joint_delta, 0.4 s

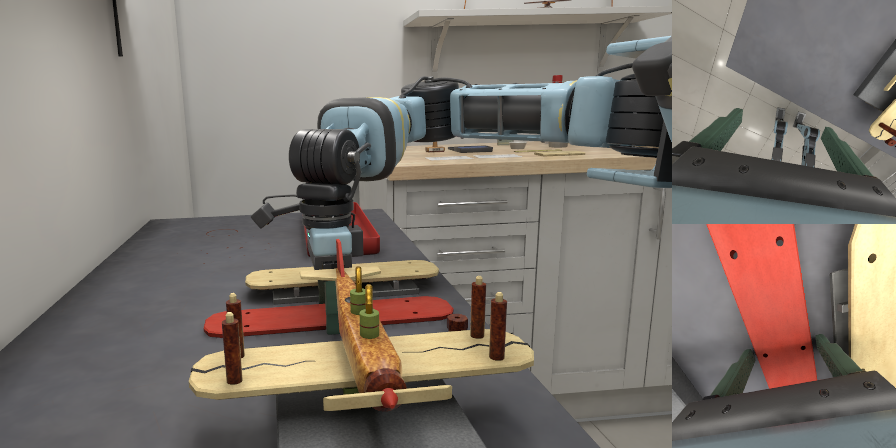R joints 129 69 -104 108 -90 81 53, 481 -384 12, 0 0 -100, -24 -97 0, 86. L joints 145 42 -90 113 -69 97 -108, 444 169 202, 0 0 -100, 0 -100 0, 110. Torso joints 326. Base. Camera 713 254 288, -35 -91 -22, -93 36 -3

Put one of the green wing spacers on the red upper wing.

R510503509503509516500501 L500500500501500500500500 B500500500
